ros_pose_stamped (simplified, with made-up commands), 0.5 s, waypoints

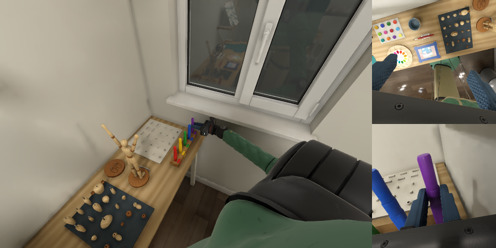R 724 -565 890, 89 43 -14, 43 -90 0, 20. L 562 308 1551, 0 0 -100, 0 -100 0, 110. Base. Head -37 43. Camera 125 -50 1653, 58 -43 -69, -60 -80 0
right_pose: {position: {x: 0.7238, y: -0.5645, z: 0.8900}, orientation: {x: -0.736, y: -0.167, z: -0.640, w: 0.144}}
right_gripper: {position: 0.0199}
left_pose: {position: {x: 0.5619, y: 0.3079, z: 1.5513}, orientation: {x: -1.000, y: 0.000, z: 0.001, w: 0.000}}
left_gripper: {position: 0.1100}
base: {forward: 0.0000, left: 0.0000, turn_left: 0.000}
head: {pan: -0.640, tilt: 0.759}

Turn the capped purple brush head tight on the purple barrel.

right_pose: {position: {x: 0.7237, y: -0.5622, z: 0.8896}, orientation: {x: -0.755, y: -0.015, z: -0.656, w: 0.011}}
right_gripper: {position: 0.0174}
left_pose: {position: {x: 0.5624, y: 0.3086, z: 1.5510}, orientation: {x: -1.000, y: 0.000, z: 0.001, w: 0.000}}
base: {forward: 0.0001, left: 0.0001, turn_left: 0.000}
